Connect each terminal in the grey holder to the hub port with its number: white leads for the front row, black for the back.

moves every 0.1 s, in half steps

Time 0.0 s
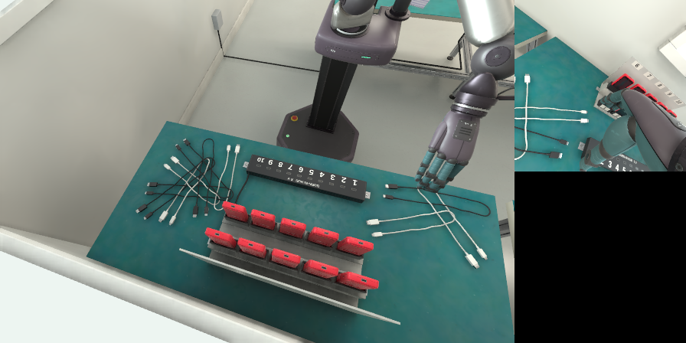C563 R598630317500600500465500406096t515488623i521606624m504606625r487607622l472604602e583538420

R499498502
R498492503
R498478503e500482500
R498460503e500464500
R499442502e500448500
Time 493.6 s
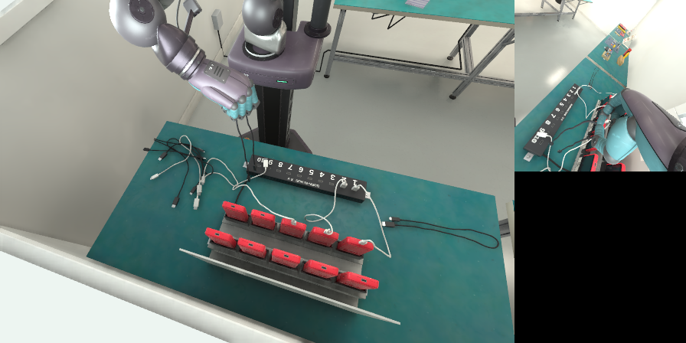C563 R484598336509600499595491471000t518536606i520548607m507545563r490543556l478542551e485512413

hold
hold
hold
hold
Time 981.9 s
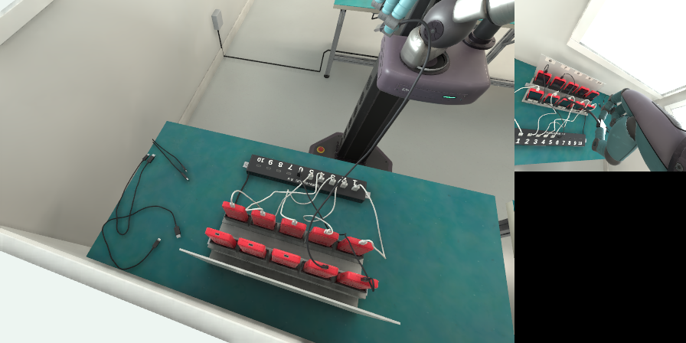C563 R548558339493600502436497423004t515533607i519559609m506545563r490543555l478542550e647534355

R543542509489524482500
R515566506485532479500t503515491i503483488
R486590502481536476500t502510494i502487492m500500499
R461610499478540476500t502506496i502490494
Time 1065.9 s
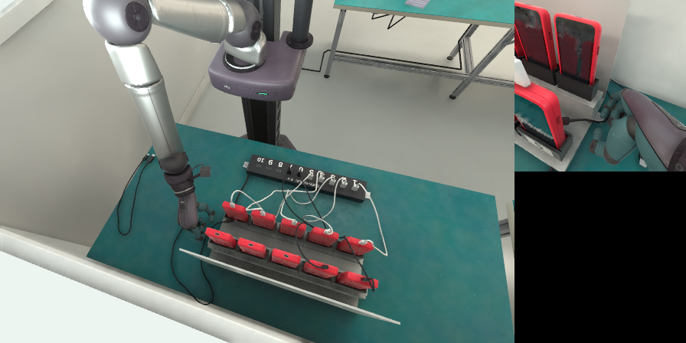C563 R453680294544588483481491402009t517530606i518565608m506544574r490540566l478539560e438554355

hold
hold
hold
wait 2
R502500501t500504500i500496500
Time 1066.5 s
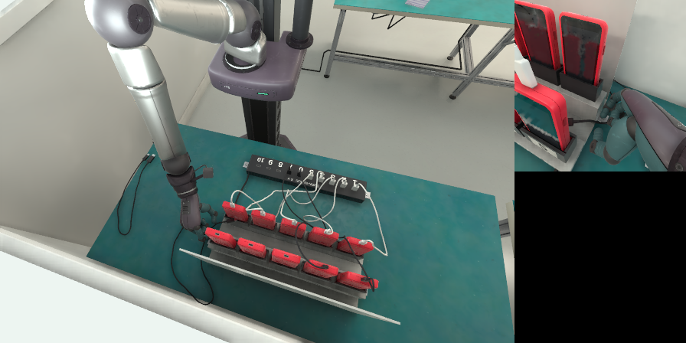C563 R455680294544588483481491402009t517530606i518565608m506544574r490540566l478539560e438554354

hold
Ri500496500
R502500501t500502500i500495500
hold
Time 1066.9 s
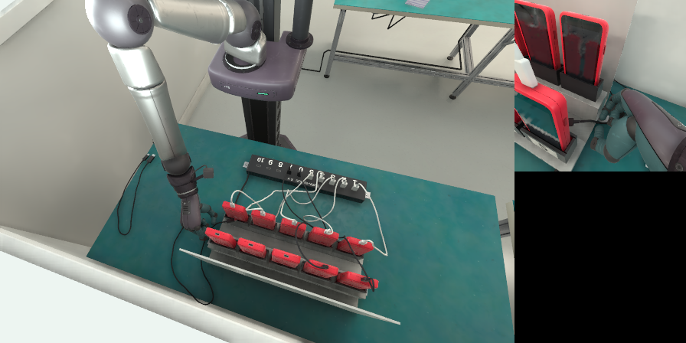C563 R455681294544588483481491402002t517534606i518559608m506543574r490540566l478539560e438555354

Rt500502500i500495500
Rt500502500i500495500
Rt500502500i500495499
Rt500502500i501495499
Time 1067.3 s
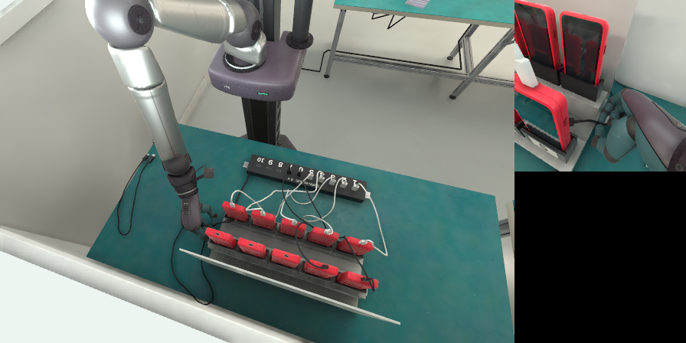C563 R455681294544588483481491402000t517537606i519554608m506543574r490540566l478539560e438555354

Rt500503500i501495499
Ri501495499
Rt500504500i501495498
Rt500505500i501495498
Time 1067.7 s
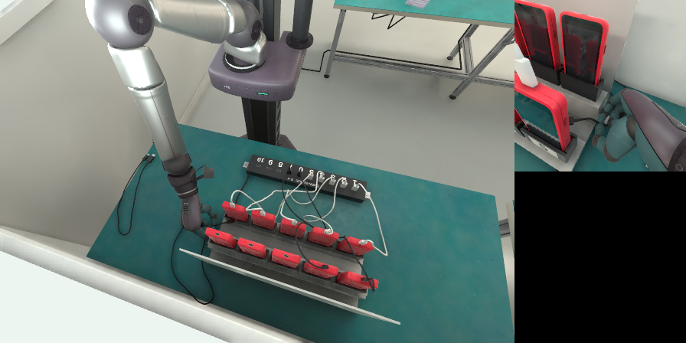C563 R455681294544588483481491402000t518538607i519552609m506543574r490540566l478539560e438555354

Rt500501499i500498498
Rt500505497i501494496m500500499r500500499l501501498
Rt501509494i502490493m500500497r500500497
Rt501510494i502489493l501501497
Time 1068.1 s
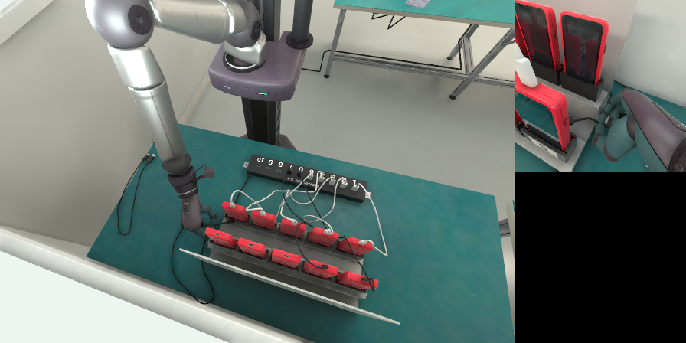C563 R455681294544588483481491402000t518539606i519551608m506544572r490540564l479540558e438555354

Rm500500497r500500497
Rm500500497r500500497l501500498
Rm500500497r500500497l500500498
Rm500500497r500500497l500500498
